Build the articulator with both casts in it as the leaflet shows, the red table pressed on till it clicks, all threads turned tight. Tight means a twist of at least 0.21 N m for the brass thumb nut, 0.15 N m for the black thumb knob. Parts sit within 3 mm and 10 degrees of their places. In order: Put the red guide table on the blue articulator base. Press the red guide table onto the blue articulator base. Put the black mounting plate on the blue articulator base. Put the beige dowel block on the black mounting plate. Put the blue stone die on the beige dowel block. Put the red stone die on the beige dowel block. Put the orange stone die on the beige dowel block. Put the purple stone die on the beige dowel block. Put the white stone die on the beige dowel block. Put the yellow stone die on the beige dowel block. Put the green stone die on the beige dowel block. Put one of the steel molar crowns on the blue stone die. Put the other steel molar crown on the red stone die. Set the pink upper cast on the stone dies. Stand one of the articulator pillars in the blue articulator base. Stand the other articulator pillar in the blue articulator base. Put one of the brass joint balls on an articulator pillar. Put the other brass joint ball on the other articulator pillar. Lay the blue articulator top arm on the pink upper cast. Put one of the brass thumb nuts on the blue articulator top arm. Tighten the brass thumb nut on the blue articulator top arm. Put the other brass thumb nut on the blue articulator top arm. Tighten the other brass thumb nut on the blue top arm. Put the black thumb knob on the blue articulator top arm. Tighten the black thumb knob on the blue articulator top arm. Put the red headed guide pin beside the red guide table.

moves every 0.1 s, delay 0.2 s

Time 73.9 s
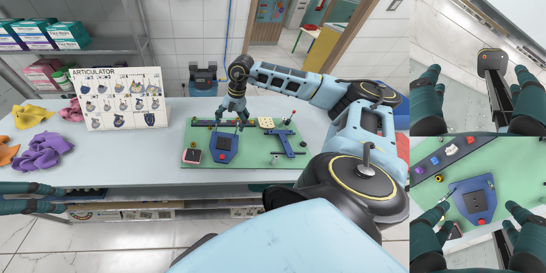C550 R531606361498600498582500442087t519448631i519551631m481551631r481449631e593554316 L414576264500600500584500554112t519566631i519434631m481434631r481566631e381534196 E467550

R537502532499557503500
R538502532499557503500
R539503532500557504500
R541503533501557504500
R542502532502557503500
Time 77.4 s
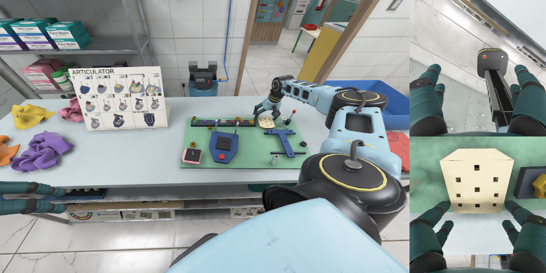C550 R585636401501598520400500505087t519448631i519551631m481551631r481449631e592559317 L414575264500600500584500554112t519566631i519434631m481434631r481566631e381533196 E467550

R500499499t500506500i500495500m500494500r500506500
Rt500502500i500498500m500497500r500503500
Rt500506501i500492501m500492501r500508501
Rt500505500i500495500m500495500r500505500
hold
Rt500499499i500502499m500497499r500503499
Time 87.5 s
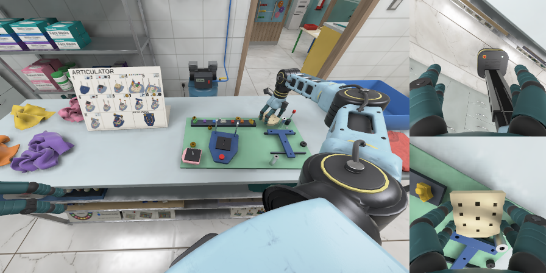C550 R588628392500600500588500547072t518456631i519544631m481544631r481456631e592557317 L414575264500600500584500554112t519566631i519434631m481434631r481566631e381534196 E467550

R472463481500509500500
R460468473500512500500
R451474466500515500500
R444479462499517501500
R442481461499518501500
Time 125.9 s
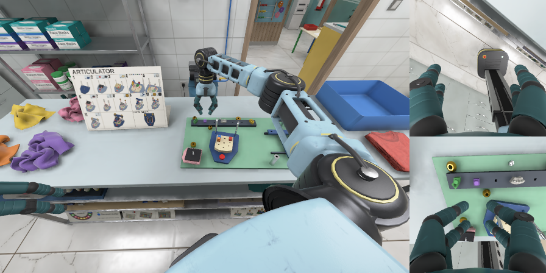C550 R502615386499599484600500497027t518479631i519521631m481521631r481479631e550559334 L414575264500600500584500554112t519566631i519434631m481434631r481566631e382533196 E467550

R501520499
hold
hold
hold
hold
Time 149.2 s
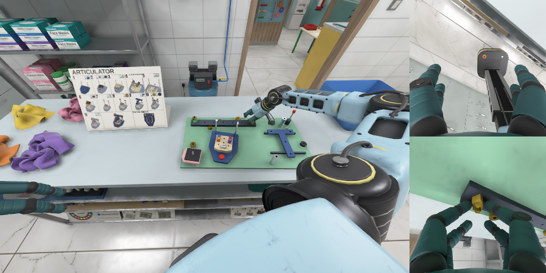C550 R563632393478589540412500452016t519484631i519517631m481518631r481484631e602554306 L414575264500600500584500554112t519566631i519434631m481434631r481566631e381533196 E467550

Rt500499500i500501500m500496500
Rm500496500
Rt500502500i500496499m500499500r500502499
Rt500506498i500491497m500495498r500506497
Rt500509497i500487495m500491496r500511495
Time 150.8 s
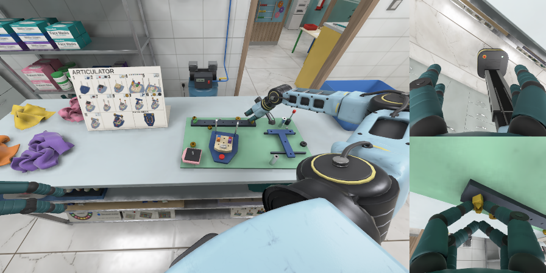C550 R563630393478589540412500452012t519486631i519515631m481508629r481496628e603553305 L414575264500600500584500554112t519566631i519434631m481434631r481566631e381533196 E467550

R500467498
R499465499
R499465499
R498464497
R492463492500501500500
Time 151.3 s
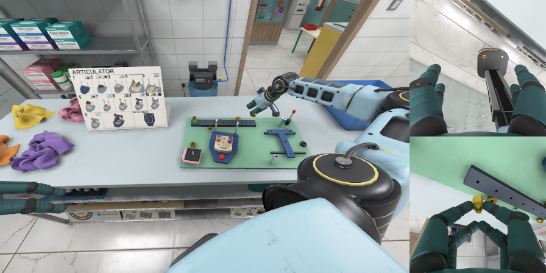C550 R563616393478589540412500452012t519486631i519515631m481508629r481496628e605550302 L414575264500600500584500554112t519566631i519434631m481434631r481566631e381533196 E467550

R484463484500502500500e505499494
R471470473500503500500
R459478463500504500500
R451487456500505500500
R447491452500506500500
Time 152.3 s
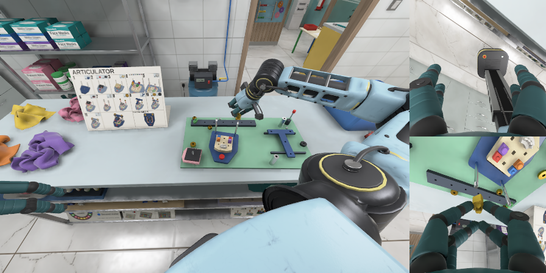C550 R531599366484589543407500463012t519486631i519515631m481508629r481496628e605549302 L414575264500600500584500554112t519566631i519434631m481434631r481566631e381533196 E467550

R461526464500504501500
R475540476
R487546487
R496541494
R500532497
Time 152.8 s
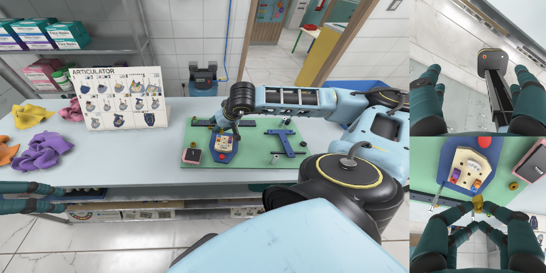C550 R516611353486589543405500469012t519486631i519515631m481508629r481496628e599555311 L414575264500600500584500554112t519566631i519434631m481434631r481566631e382533196 E467550

R501518498
R501508499
hold
hold
hold
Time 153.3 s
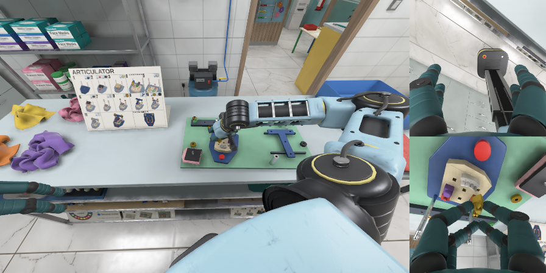C550 R516619352485589543405499469012t519486631i519515631m481508629r481496628e598557312 L414575264500600500584500554112t519566631i519434631m481434631r481566631e381533196 E467550

R499501499500501499500
R498502500
R498504500500501499500
R499504499
R500504499
R501504499
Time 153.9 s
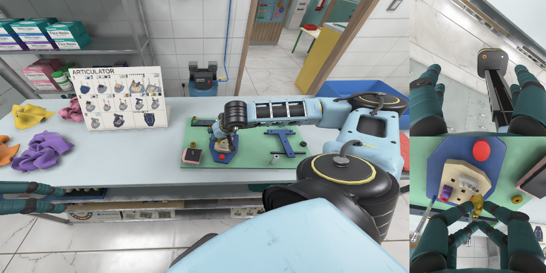C550 R515620352487589543405500470012t519486631i519515631m481508629r481496628e597558313 L414575264500600500584500554112t519566631i519434631m481434631r481566631e381533196 E467550

R502504499
R502504499
R502505499
R501506499
hold
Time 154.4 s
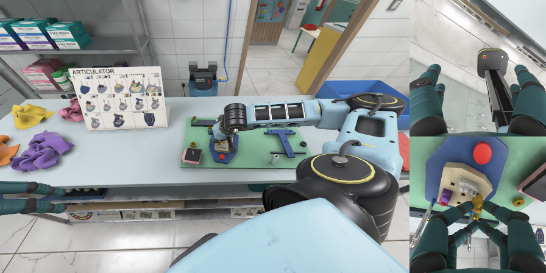C550 R516622352487589543405500470012t519486631i519515631m481508629r481496628e597558313 L414575264500600500584500554112t519566631i519434631m481434631r481566631e381533196 E467550

hold
hold
hold
R500503499
R500507499
hold
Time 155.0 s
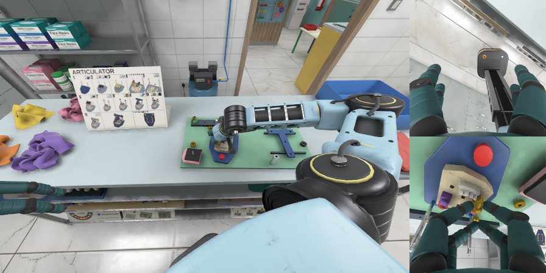C550 R516624352487589543405500470012t519486631i519515631m481508629r481496628e597559313 L414575264500600500584500554112t519566631i519434631m481434631r481566631e381533196 E467550

hold
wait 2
Rt500504499i500493498m500497499r500503499
Rt500499500i500499500m500499500r500499500
Rt500498500i500502500m500502500r500498500
Rt500496500i500504500m500504500r500496500
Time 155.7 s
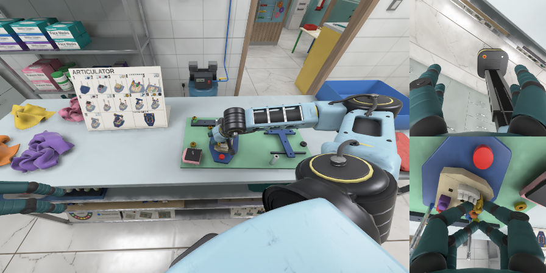C550 R516626352487589543405500470013t519486631i519515631m481508629r481495629e596559313 L414575264500600500584500554112t519566631i519434631m481434631r481566631e381533196 E467550

Rt500494500i500507500m500508501r500490501
Ri500507500m500509501r500489502
Rt500498500i500506500m500508501r500490502
Ri500501500r500493501
R501497499i500498500m500503501r500495501
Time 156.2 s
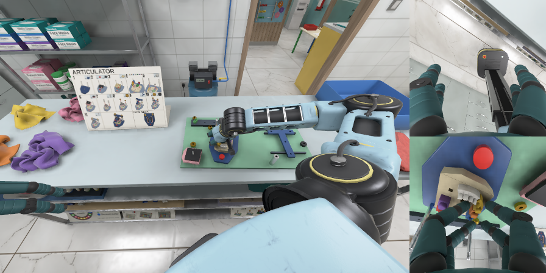C550 R516626352487589543405500470026t519479631i519522631m481516630r481486630e596559313 L414575264500600500584500554112t519566631i519434631m481434631r481566631e381533196 E467550

R501492499r500496501
R500487499
R500484499m500501500
R500486499
hold
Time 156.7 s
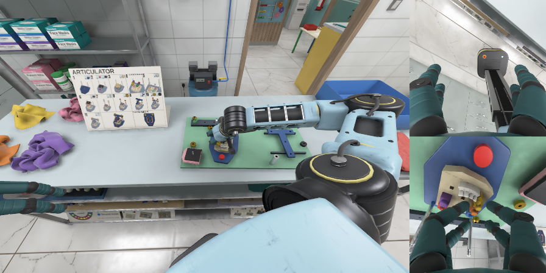C550 R516623352487589543405500470025t519480631i519521631m481520631r481480631e597558313 L414575264500600500584500554112t519566631i519434631m481434631r481566631e381533196 E467550

hold
hold
hold
R500491499t500498500i500502500m500502500r500498500
R500481500500498499500
R499468505497491498500
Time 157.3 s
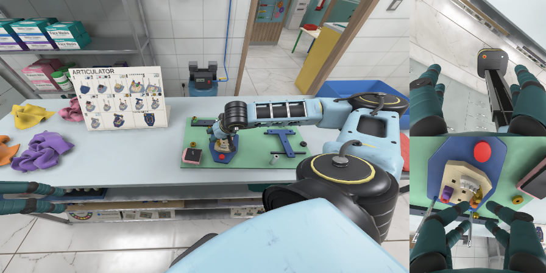C550 R516620352487589543405500470025t519480631i519521631m481520631r481480631e597558312 L414575264500600500584500554112t519566631i519434631m481434631r481566631e381533196 E467550

R496462511492482496500
R493467520487469492500e488497513
R489478528483458489500e474502524
R486488533482451485500e459505534
R483493535483449482500e445507539
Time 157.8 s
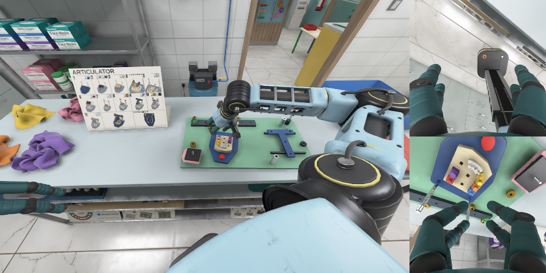C550 R514608357484594530415502447028t519478631i519522631m481522631r481478631e594556316 L414575264500600500584500554112t519566631i519434631m481434631r481566631e381533196 E467550

R481495535487448479500e433508539
R479496534490448477500e427503534
R478497533495448475500
R477497532499448474500
R476497531504448474500
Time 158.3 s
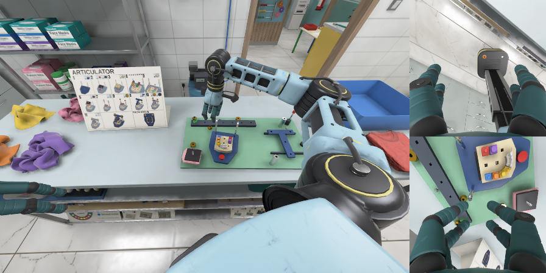C550 R507606372502600499476500403028t519478631i519522631m481522631r481478631e567558331 L414576264500600500584500554112t519566631i519434631m481434631r481566631e381534196 E467550

R475497531508448474500
R474497530512448475500
R474500528515448477500
R476512525516452481500
R480527520516458486500
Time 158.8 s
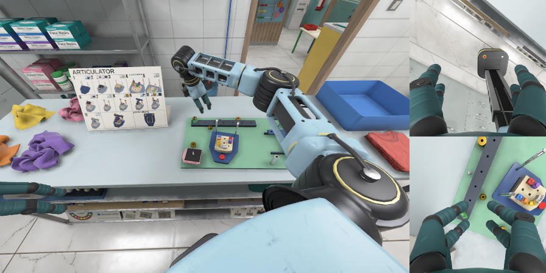C550 R498604386533592519551499414029t519478631i519523631m481522631r481478631e544555334 L414576264500600500584500554112t519566631i519434631m481434631r481566631e382533196 E467550

R487542513512471491500
R494549506
R498545502
R500535500
R501521499
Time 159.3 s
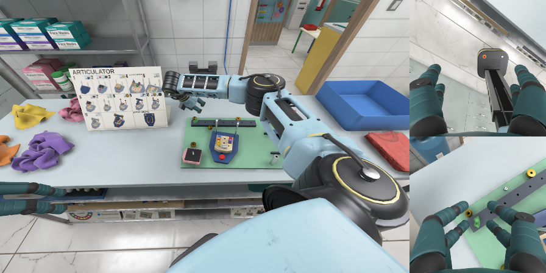C550 R491618394533581548584498446029t519478631i519523631m481522631r481478631e541560334 L414576264500600500584500554112t519566631i519434631m481434631r481566631e382534196 E467550

R501510498501499501500
hold
hold
hold
R501505499
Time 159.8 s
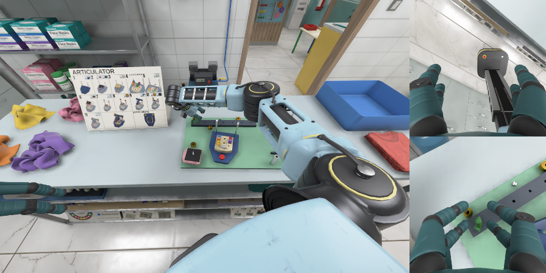C550 R491625394532581550585500447029t519478631i519523631m481522631r481478631e541563333 L414576264500600500584500554112t519566631i519434631m481434631r481566631e382534196 E467550

R501512499
R501516499
R500516499
R500511499
R501506499
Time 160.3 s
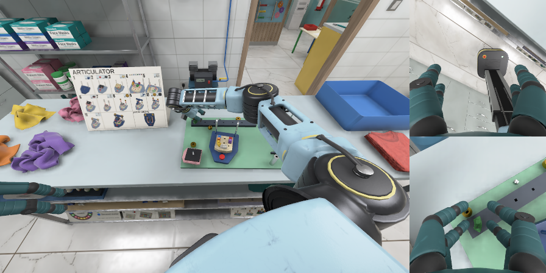C550 R491629394531581550585500447029t519478631i519523631m481522631r481478631e540565333 L414576264500600500584500554112t519566631i519434631m481434631r481566631e382534196 E467550

hold
hold
hold
Rt500505500i500495500m500495500r500505500
hold
Rt500505500i500495500r500505500
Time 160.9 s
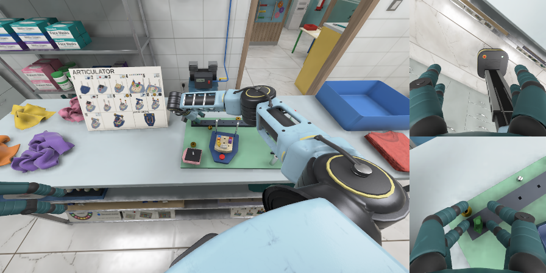C550 R491632394531581550585500447028t519478631i519523631m481522631r481478631e539566333 L414576264500600500584500554112t519566631i519434631m481434631r481566631e382534196 E467550

Rt500505500i500495500m500495500r500505500
Rt500505500i500495500m500495500r500505500
Rt500505500i500495500r500505500
Rt500505500i500495500m500501500r500501500
Rt500501499i500498499m500498499r500503499
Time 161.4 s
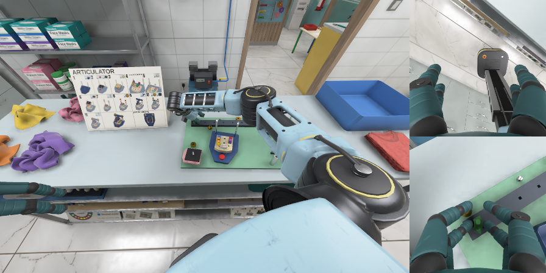C550 R491632394531581550585500447013t519486631i519515631m481516631r481484631e539566333 L414576264500600500584500554112t519566631i519434631m481434631r481566631e382534196 E467550

Rt500503498i500495498m500492497r500508497
Rt500505497i500491496m500487495r500513495
Rt500506497i500490495m500486494r500514494
Rm500486495
Ri500495498m500487495
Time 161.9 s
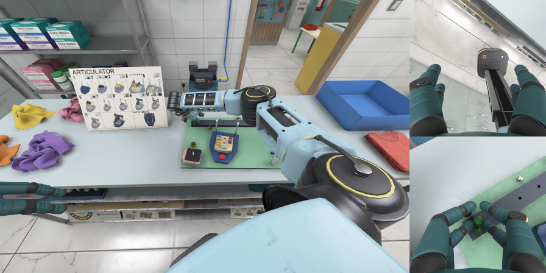C550 R491632394531581550585500447000t519492629i519508629m481515631r481486631e539566333 L414576264500600500584500554112t519566631i519434631m481434631r481566631e382534196 E467550

Rt500497502i500504502m500495499r500505499
hold
Rr500505498
Rt500502499i500498499m500490497r500510496
Rt500505497i500493496m500486494r500514494
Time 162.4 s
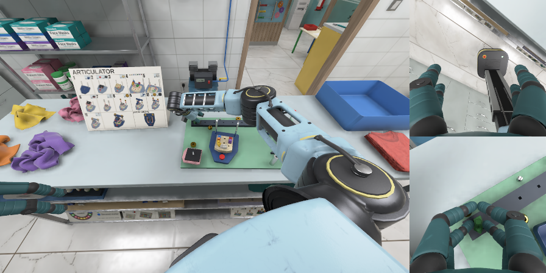C550 R491632394531581550585500447002t519491630i519508629m481515631r481486631e539566333 L414576264500600500584500554112t519566631i519434631m481434631r481566631e382534196 E467550

hold
Rt500503499i500495498
Rt500500501i500499500m500491496r500509496
Rt500497501i500504502m500495498r500505498
Rt500497501
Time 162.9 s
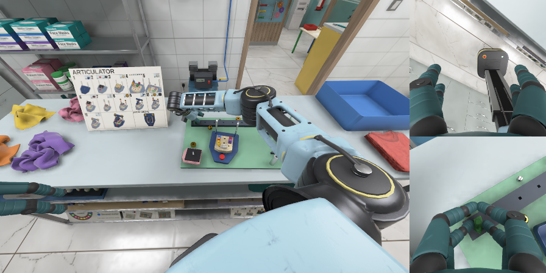C550 R491632394531581550585500447000t519492629i519507628m481515631r481486631e539566333 L414576264500600500584500554112t519566631i519434631m481434631r481566631e382534196 E467550

Rt500499500i500501501m500493498r500507498
Rt500503499i500495498m500488496r500512496
Rt500505498i500493497m500486495r500514495
hold
Rm500487495
Rt500497501i500504501m500495498r500505498
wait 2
Rt500502499i500498499m500490496r500510496
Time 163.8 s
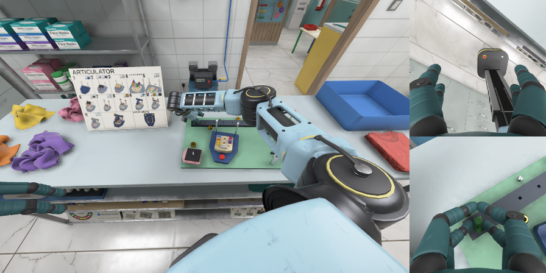C550 R491632394531581550585500447000t519492629i519507628m481515631r481486631e539566333 L414576264500600500584500554112t519566631i519434631m481434631r481566631e382534196 E467550

Rt500505498i500493497m500486495r500514494
hold
hold
Rt500500501i500499500m500491497r500509497
Rt500497502i500504502m500495499r500505499
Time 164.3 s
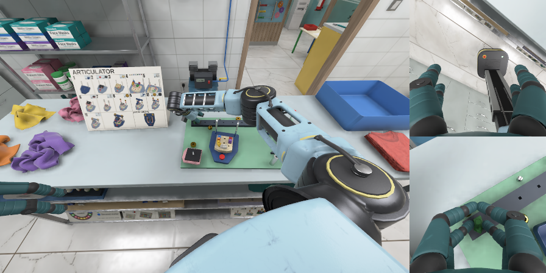C550 R491632394531581550585500447000t519493629i519506628m481515631r481486631e539566333 L414576264500600500584500554112t519566631i519434631m481434631r481566631e382534196 E467550

Rt500497501
Rt500499500i500501501m500493498r500507498
Rt500504498i500495498m500488495r500512495
Rt500505498i500493497m500486494r500514494
hold
Rt499500500i500499500m500491497r500509497
Rt500497501i500504501m500496498r500505498
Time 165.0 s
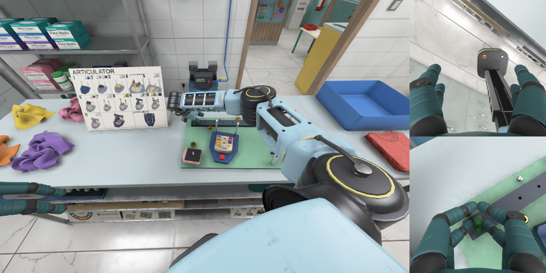C550 R491632394531581550585500447000t518492629i519507629m481515631r481486631e539566333 L414576264500600500584500554112t519566631i519434631m481434631r481566631e382534196 E467550

hold
Rt500499500i500501500m500493497r500507497
Rt500503499i500495498m500488496r500512496
Rt500505498i500492497m500486495r500513495
hold
Ri500496498
Rt500497501i500504501m500495498r500505498
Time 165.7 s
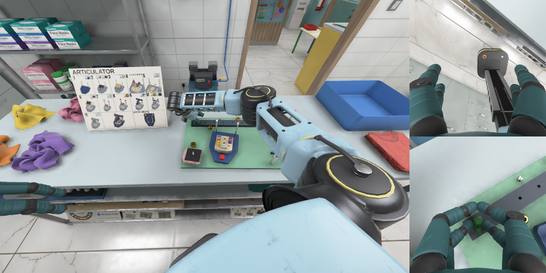C550 R491632394531581550585500447000t518493629i519506628m481515631r481486631e539566333 L414576264500600500584500554112t519566631i519434631m481434631r481566631e382534196 E467550

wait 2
Rt500502499i500498499m500490497r500510496
Rt500505498i500493497m500486495r500514494
hold
Rr500513495
Rt500499500i500501500m500492497r500508497
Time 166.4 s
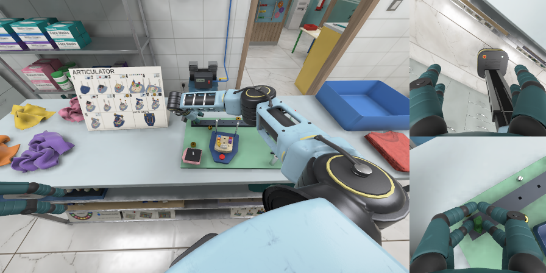C550 R491632394531581550585500447000t518493629i519506628m481515631r481486631e539566333 L414576264500600500584500554112t519566631i519434631m481434631r481566631e382534196 E467550

Rt500497502i500504502m500495499r500505499
hold
Rt500500501i500500501m500493497r500508497
R501496499t500504498i500494498m500487495r500513495
R501489499t500505497i500493496m500486494r500514494
R501481499i500494497m500487495
R501474499t500501500i500499499m500490496r500510496
